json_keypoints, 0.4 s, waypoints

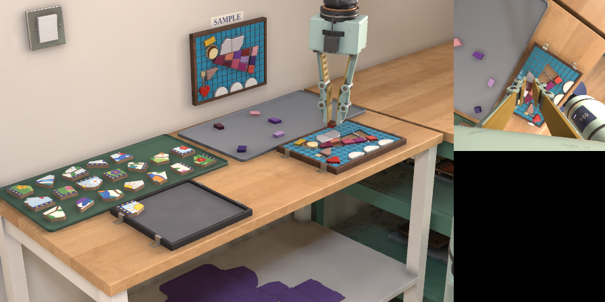R 570 -69 72, 1 1 -100, -91 -42 -2, 19. Camera -598 1236 723, 71 -58 -39, -64 -76 -2
{"arm": {"points": [568.1, -70.7, 192.4, 587.1, -60.9, 72.7, 552.0, -77.4, 72.1]}}

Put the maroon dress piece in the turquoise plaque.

{"arm": {"points": [542.2, -107.5, 178.5, 559.4, -107.7, 58.4, 524.1, -107.4, 58.6]}}
